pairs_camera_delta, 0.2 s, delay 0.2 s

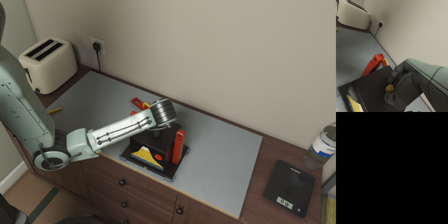R -43 62 1057, -5 67 74, 2 -74 67, 27, tips 19 32 148, 31 78 149, 8 78 149, -14 50 71. Base. Camera 1798, 7 -69 -72

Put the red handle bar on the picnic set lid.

position x=+0 y=-17 z=-12 rotation rx=-0.1 ry=+0.3 rz=+0.4 grip=+1 thumb thumb_x=+0 thumb_y=+1 thumb_z=+1 index index_x=+0 index_y=+2 index_z=+1 middle middle_x=+0 middle_y=+2 middle_z=+0 ring ring_x=+0 ring_y=-2 ring_z=+8 | base forward=+0 left=+0 turn_left=+0.0
